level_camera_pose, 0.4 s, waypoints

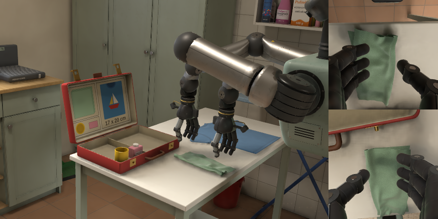R 120 568 1537, -1 100 0, 69 0 73, 41, tips 0 -30 145, 23 28 146, 0 29 147, -23 28 147. L 258 569 1396, -1 100 1, -69 0 -73, 42, tips 0 31 145, 23 -29 147, 0 -29 147, -23 -28 146. Base. Camera 662, 2 28 96, 100 -6 0
R530642634499600500569500573041t500500500i500500500m500500500r500500500 L565642599499600501431500427042t500500500i500500500m500500500r500500500 B500500500

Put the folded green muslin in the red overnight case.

R542643639500600497595501532042t500499501 L556643595498600503406499467042
